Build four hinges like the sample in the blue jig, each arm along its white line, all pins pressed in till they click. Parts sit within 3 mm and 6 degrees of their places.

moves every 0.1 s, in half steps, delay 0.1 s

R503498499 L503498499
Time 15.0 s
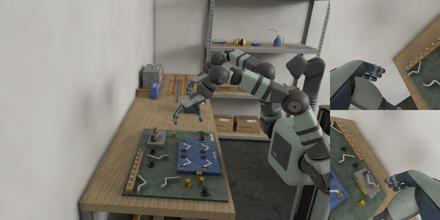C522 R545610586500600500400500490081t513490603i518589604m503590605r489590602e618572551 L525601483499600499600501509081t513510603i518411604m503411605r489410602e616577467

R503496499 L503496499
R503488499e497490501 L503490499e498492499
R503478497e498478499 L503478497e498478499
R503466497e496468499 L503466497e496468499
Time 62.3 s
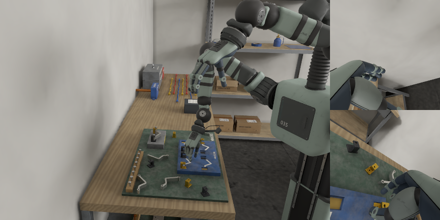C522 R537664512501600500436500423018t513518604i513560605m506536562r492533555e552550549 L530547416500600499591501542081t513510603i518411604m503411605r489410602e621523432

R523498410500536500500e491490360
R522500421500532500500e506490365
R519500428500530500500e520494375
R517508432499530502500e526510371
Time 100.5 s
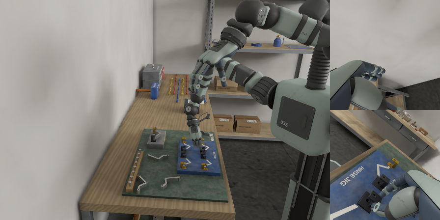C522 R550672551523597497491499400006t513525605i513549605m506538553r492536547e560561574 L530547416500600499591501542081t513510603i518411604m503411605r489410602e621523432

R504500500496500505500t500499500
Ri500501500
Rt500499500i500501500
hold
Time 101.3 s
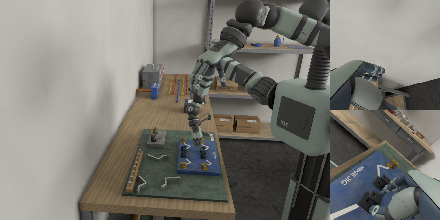C522 R550672551521598495491497400015t513520604i513556605m506539554r492535549e560561575 L530547416500600499591501542081t513510603i518411604m503411605r489410602e621523432

R503486499t500501500m499498506r500499505
R504474500m500498504
R504468500m500499503r500499503
R503470499m500500502
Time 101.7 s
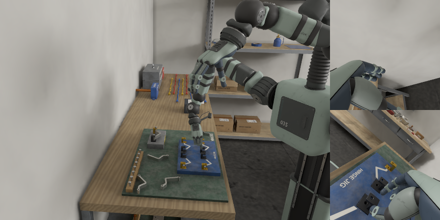C522 R550669551521598495491497400015t513520604i513558605m505536560r492534554e561559574 L530547416500600499591500542081t513510603i518411604m503411605r489410602e621523432

R503482499
hold
hold
hold
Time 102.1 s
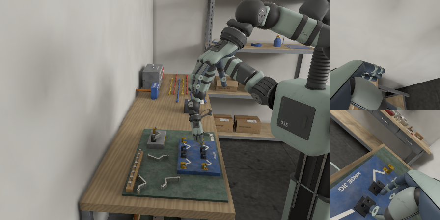C522 R550666551521598495491497400015t513520604i513558605m505536562r492534555e562555573 L530547416500600499591501542081t513510603i518411604m503411605r489410602e621523432

Ri500500501
Rt500497501i500505501m500500504
Rt499488502i501514502m499505520
Rt500477501i504523500m498524537
Rt500474499i504525498m498547538
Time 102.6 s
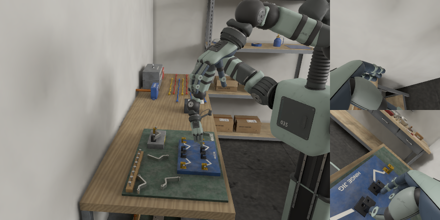C522 R550666551521598495491497400021t513516605i513564606m506536568r492534555e562556573 L530547416500600499591500542081t513510603i518411604m503411605r489410602e621523432

Rt500480497i505517497m498546523
Ri505508498m502531506
Rt500496499m502514500
Ri502502499
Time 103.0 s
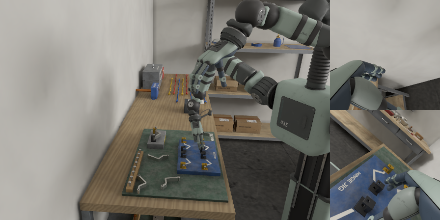C522 R550666551521598495491497400081t512490603i519587605m504585605r492534555e562556573 L530547416500600499591501542081t513510603i518411604m503411605r489410602e621523432

R501498498t500501501i500499500m501498500
R489498496501504503500t500505501i500496500m501492500
R471498491503508503500t500508501i500494500m500489500e503506508
R444500485504514506500t500511501i500493499m500489500
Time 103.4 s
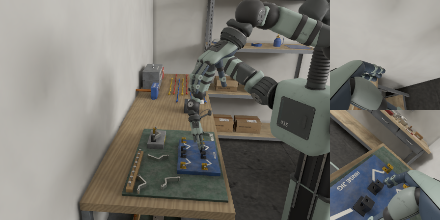C522 R548666551520598495489498401078t512492604i520581607m505583606r492534555e562556574 L530547416500600499591501542081t513510603i518411604m503411605r489410602e621523432

R420500480505518508500t500510501m500489500
R407500480507522509500i500495499m500489500
R402498477507524509500t500505499i500493500m500489500
R400498475505524510500t500507499i500490500m500489500
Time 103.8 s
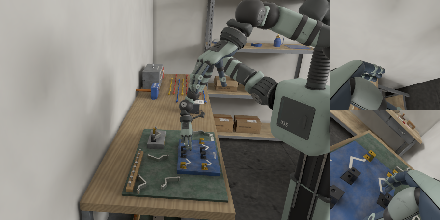C522 R533667547515599497477500403057t513503605i519575605m505571606r492534555e561558574 L530547416500600499591501542081t513510603i518411604m503411605r489410602e621523432

R402498476504524512500t500508500i500489500m500488500
R402500477506526513500t500509500i500489500m500494500
R404502476504524512500t500510500m500495500
R410516478504522512500t500510500i500494500
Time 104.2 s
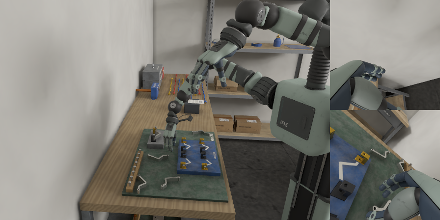C522 R510667542507600499459502409036t513511605i519562606m505558606r492534555e557563571 L530547416500600499591501542081t513510603i518411604m503411605r489410602e621523432

R424530482503520510500t500501499i500498499m500497499
R449530487502514507500t500505499i500494499m500496499r500500499
R475522493t500503500i500498500m500500499r500500501
R493510497501502503500t500501500i500501500m501500500r500500501
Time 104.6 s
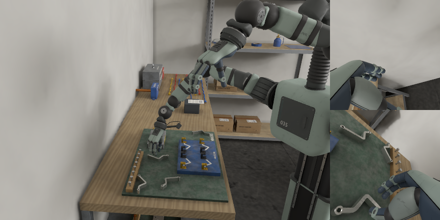C522 R493673538501600500447500415025t513518604i519556605m505555605r492534555e550572566 L529547416500600499591500542081t513510603i518411604m503411605r489410602e621523432

R503502499t500505499i500499500m500499500r500500499
Rt500502500i501500500m500501501r500499500
R504498500t500504500i500498500m500499500r500500499
Rt500500501i500501500m500502500r500500501
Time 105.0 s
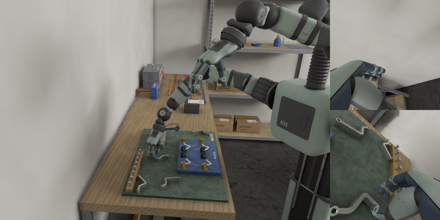C522 R491674537500600500446500416019t513523604i520555605m505554605r492534555e549574565 L530547416500600499591501542081t513510603i518411604m503411605r489410602e621523432

R503502499m500501500
R503508499t500499500
R504516500500498500500
R504522500t500503500i500499500m500498500
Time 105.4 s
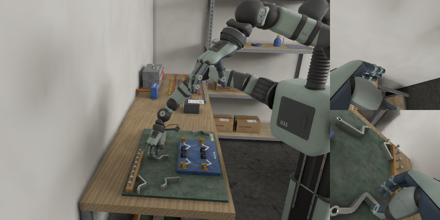C522 R491676537500600500446500416020t513523605i520556605m505555605r492534556e549574565 L530547416500600499591500542081t513510603i518411604m503411605r489410602e621523432

R503520499t500506500i500496500m500495500
R503512499503500499500
R504504500t500505500i500496500m500495500
Rt500505500i500496500m500495500
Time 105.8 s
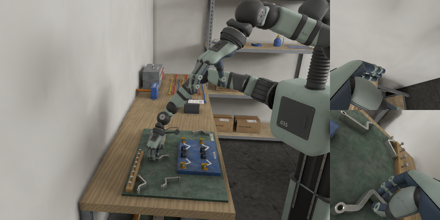C522 R491680537501600501447501415012t513527605i520553605m505552605r492534556e548578564 L530547416500600499591501542081t513510603i518411604m503411605r489410602e621523432

Rt500505500i500496500m500495500
R503498499t500505500i500495500m500495500
Rt500500499i500495500m500500499
Rt500502499i500498500m500498499
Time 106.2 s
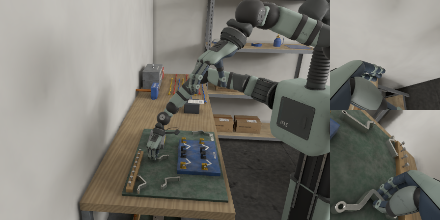C522 R492680537501600501447501415005t513531605i520549605m506548606r492534556e548578564 L530547416500600499591501542081t513510603i518411604m503411605r489410602e621523432

Rt500508497m500496498r500500499
Rt501513496i499498498m499494498r500500497
Rt501514496i499496498
Rt501512496
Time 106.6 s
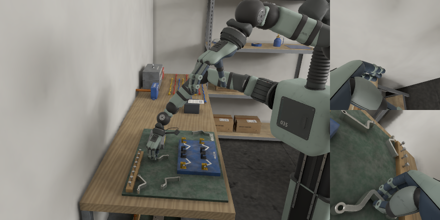C522 R491680537501600501447501415003t513532605i520548605m505547606r492534554e548578564 L530547416500600499591500542081t513510603i518411604m503411605r489410602e621523432

Rm500494497r500500498
Rr500500498
R503490499i499495498r500500498
R504476500
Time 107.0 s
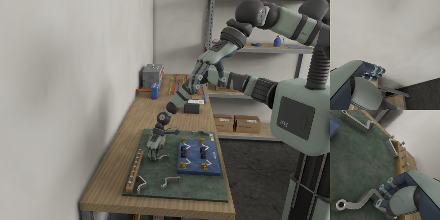C522 R492680537501600501447501415003t513532605i520548605m505547605r492534552e548578564 L530547416500600499591500542081t513510603i518411604m503411605r489410602e621523432

R511454500499496502500r500500498
R522432504500490500500
R536430507500480500500e526448521
R551448511500470500500r500501498
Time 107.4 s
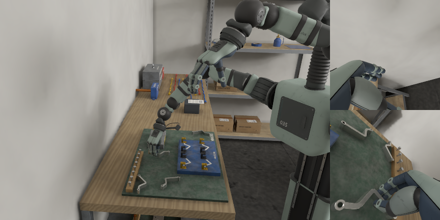C522 R494670538500600501452501413003t513532605i520548605m506547605r492534550e552567567 L529547416500600499591500542081t513510603i518411604m503411605r489410602e621523432

R563472515498466499500
R565488516499462497500
R565496516501462498500
R565498516500462500500r500501499
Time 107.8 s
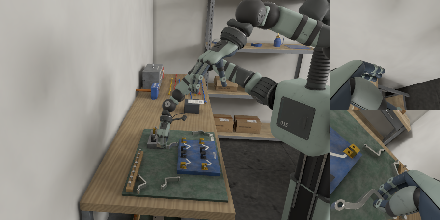C522 R507664542501600500476501403003t513532605i520548605m506547605r492535548e556562569 L530547416500600499591501542081t513510603i518411604m503411605r489410602e621523432

R567498515500462500500
R566498517500462500500
R566496517500462500500
R566498517501462498500
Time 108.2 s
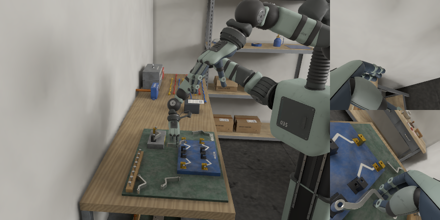C522 R521664546500600500505500400003t513532605i520548605m506547605r492536547e556559568 L530547416500600499591500542081t513510603i518411604m503411605r489410602e621523432

R565500516501462498500
R565500516500462500500
R567498515500464500500
R567498515500464500500
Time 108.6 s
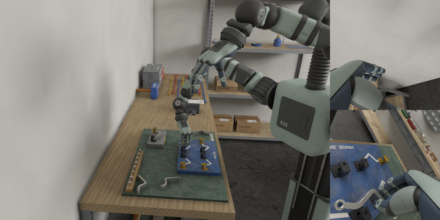C522 R532665549500600500529500404003t513532605i520548605m506547605r492536547e556556565 L530547416500600499591500542081t513510603i518411604m503411605r489410602e621523432

R566498517500462500500
R565498516501462498500e488492470
R566498517501462498500
R566498517498462499500
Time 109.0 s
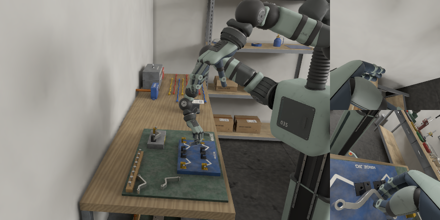C522 R546664553500600501555500416003t513532605i520548605m506547605r492536547e553553558 L530547416500600499591500542081t513510603i518411604m503411605r489410602e621523432

R565502516500464500500
R563506515500464500500
R553514514500470500500
R538524508500480500500
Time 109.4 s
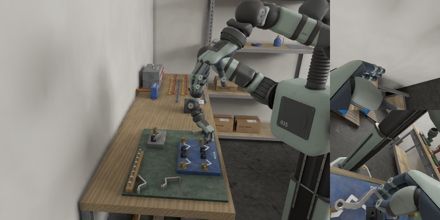C522 R562666558501600500578499437003t513532605i520548605m506547605r492536547e548555547 L530547416500600499591500542081t513510603i518411604m503411605r489410602e621523432

R522532504500488500500
R510534502500494500500
R504528501
R503520499
